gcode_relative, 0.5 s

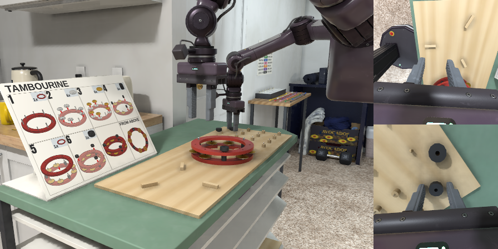R 558 -357 24, 0 0 -100, 82 -58 0, 40. L 382 243 195, 0 0 -100, 99 -12 0, 40. Base. Camera 24 887 334, 51 -83 -22, -85 -52 0

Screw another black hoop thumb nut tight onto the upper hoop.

T1 G91 G1 X0.6 Y0.1 Z8.0 A0.0 B0.2 C0.2 S17.0
